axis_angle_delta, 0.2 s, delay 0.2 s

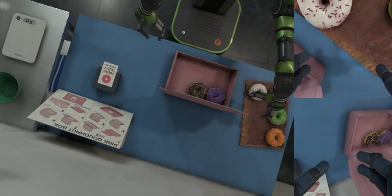R 455 -301 233, 38 40 -83, -17 91 37, 43, tips 0 -30 145, 12 29 147, -12 29 146. L 607 283 106, 25 -22 -94, 65 76 0, 103, tips 0 61 146, 12 -60 147, -12 -59 147. Base. Camera 768 -239 1377, -3 -1 -100, -29 96 0

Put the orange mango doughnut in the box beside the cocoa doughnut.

right position: 0.0 0.0 0.0; rotation: -0.97 -0.13 -0.21 0.1; gripper: 4.3; thumb: 0.0 0.0 0.0; index: 0.0 0.0 0.0; middle: 0.0 0.0 0.0
left position: 7.0 11.8 -1.7; rotation: 0.01 -0.18 0.98 3.2; gripper: 10.4; thumb: 0.0 0.0 0.0; index: 0.0 0.0 0.0; middle: 0.0 0.0 0.0
base: 0.0 0.0 0.0
